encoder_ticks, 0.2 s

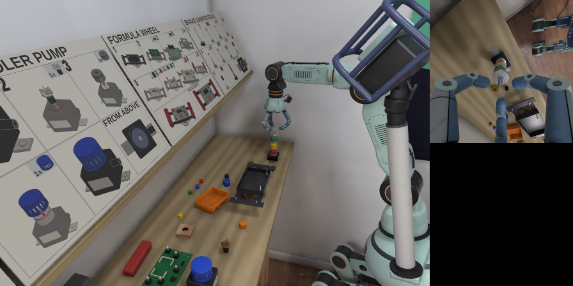R joints -2 6 74 0 86 -138, 497 15 146, 0 0 -100, -77 64 0, 41, tips 0 -30 132, 24 14 131, -24 13 131. Torso joints 26. Base. Camera -139 1116 691, 60 -67 -43, -76 -65 -4
2024,2117,2892,2043,3022,479,41,0,-30,132,24,14,131,-24,13,131,26,0,0,2048

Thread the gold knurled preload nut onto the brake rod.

1983,2137,2858,2025,3046,491,42,0,-31,132,26,15,132,-26,14,132,26,0,0,2048
